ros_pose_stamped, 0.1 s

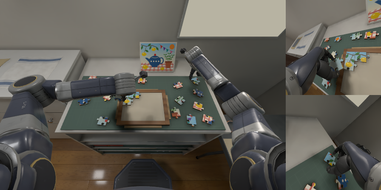R 656 -349 60, 0 -2 -100, 45 -89 2, 32, tips 15 14 124, 15 79 125, 6 43 74, -10 41 66, -21 39 59. L 454 117 121, 2 1 -100, -78 -63 -2, 27, tips 15 -17 124, 15 -74 125, 6 -44 69, -10 -41 61, -22 -40 55. Base. Head 0 54. Camera 108 -1 606, 58 0 -81, 0 -100 0
right_pose: {position: {x: 0.6559, y: -0.3487, z: 0.0600}, orientation: {x: 0.973, y: 0.230, z: 0.000, w: 0.009}}
right_gripper: {position: 0.0323}
right_thumb: {thumb_x: 0.0155, thumb_y: 0.0141, thumb_z: 0.1245}
right_index: {index_x: 0.0149, index_y: 0.0793, index_z: 0.1253}
right_middle: {middle_x: 0.0063, middle_y: 0.0435, middle_z: 0.0740}
right_ring: {ring_x: -0.0095, ring_y: 0.0406, ring_z: 0.0660}
right_little: {little_x: -0.0211, little_y: 0.0391, little_z: 0.0595}
left_pose: {position: {x: 0.4538, y: 0.1173, z: 0.1209}, orientation: {x: -0.903, y: 0.431, z: -0.006, w: 0.007}}
left_gripper: {position: 0.0266}
left_thumb: {thumb_x: 0.0149, thumb_y: -0.0175, thumb_z: 0.1245}
left_index: {index_x: 0.0147, index_y: -0.0743, index_z: 0.1253}
left_middle: {middle_x: 0.0061, middle_y: -0.0439, middle_z: 0.0687}
left_ring: {ring_x: -0.0096, ring_y: -0.0409, ring_z: 0.0607}
left_little: {little_x: -0.0216, little_y: -0.0402, little_z: 0.0552}
base: {forward: 0.0000, left: 0.0000, turn_left: 0.000}
head: {pan: -0.002, tilt: 0.943}

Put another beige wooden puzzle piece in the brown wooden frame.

right_pose: {position: {x: 0.6613, y: -0.3645, z: 0.0540}, orientation: {x: 0.978, y: 0.209, z: 0.003, w: 0.014}}
right_thumb: {thumb_x: 0.0156, thumb_y: 0.0139, thumb_z: 0.1245}
right_index: {index_x: 0.0149, index_y: 0.0787, index_z: 0.1260}
right_middle: {middle_x: 0.0063, middle_y: 0.0435, middle_z: 0.0741}
right_ring: {ring_x: -0.0095, ring_y: 0.0407, ring_z: 0.0655}
right_little: {little_x: -0.0208, little_y: 0.0393, little_z: 0.0592}
left_pose: {position: {x: 0.4607, y: 0.0899, z: 0.1054}, orientation: {x: -0.965, y: 0.263, z: -0.002, w: 0.012}}
left_gripper: {position: 0.0116}
left_thumb: {thumb_x: 0.0151, thumb_y: -0.0219, thumb_z: 0.1234}
left_index: {index_x: 0.0152, index_y: -0.0700, index_z: 0.1247}
left_middle: {middle_x: 0.0061, middle_y: -0.0439, middle_z: 0.0686}
left_ring: {ring_x: -0.0097, ring_y: -0.0406, ring_z: 0.0609}
left_little: {little_x: -0.0213, little_y: -0.0400, little_z: 0.0555}
base: {forward: -0.0003, left: 0.0001, turn_left: 0.000}
